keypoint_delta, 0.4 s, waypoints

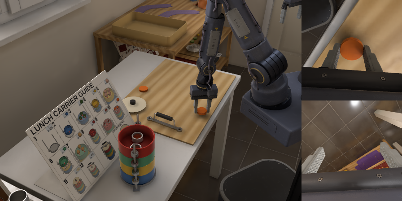R 711 640 1625, 0 100 0, -88 0 -48, 110. L 218 881 1174, 0 100 1, -100 0 -8, 44. Base. Camera 918, -1 58 82, 100 1 0

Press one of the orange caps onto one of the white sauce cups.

R501500500 L463408459507499501492499498 B500500500
